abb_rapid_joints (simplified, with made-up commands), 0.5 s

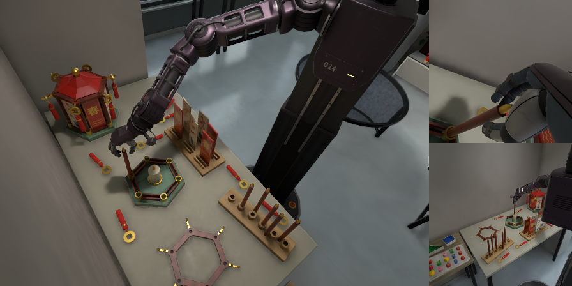R joints 61 52 -95 55 44 -41 80, 557 -466 194, 1 -2 -100, 71 -70 2, 25, tips 13 20 104, 20 58 105, 5 58 105, -9 35 51, -18 34 46. Torso joints 886. Base. Camera 853 -21 910, -57 -25 -78, -54 83 12
MoveAbsJ [61.1,51.8,-94.6,55.2,44.0,-40.6,80.4], v10, fine, tool0;
g_MoveTo 25.4;
Set_thumb [13.1,20.0,104.1];
Set_index [20.4,57.7,104.8];
Set_middle [5.4,58.3,104.7];
Set_ring [-8.6,34.6,50.7];
Set_little [-18.2,33.9,45.9];
Set_torso [885.6];
Set_base [0.0,0.0,0.0];

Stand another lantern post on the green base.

MoveAbsJ [64.9,56.9,-93.3,64.8,43.9,-46.7,79.6], v80, fine, tool0;
Set_thumb [13.1,20.4,104.1];
Set_index [20.4,58.2,104.8];
Set_middle [5.4,58.7,104.7];
Set_ring [-8.6,34.5,54.6];
Set_little [-17.4,33.4,48.9];
Set_base [0.1,0.0,0.0];
